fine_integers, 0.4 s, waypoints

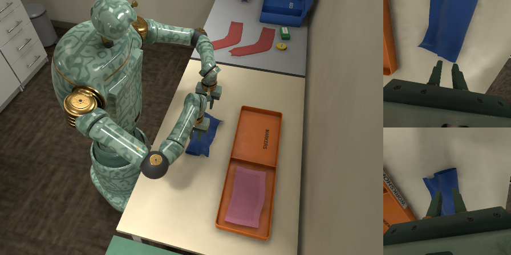R 448 -53 82, 0 -1 -100, -100 3 0, 24. L 458 142 81, -1 -1 -100, -100 3 1, 23. Base. Camera 640 -776 1091, -17 60 -78, 97 26 -1
44836,-5339,8156,21776,-22536,73,2449,45798,14195,8121,21837,-22428,-45,2294,0,0,0

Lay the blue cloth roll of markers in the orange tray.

44311,-6556,3964,21496,-22769,39,8718,45639,13017,3825,21567,-22665,-78,8828,3,14,-2
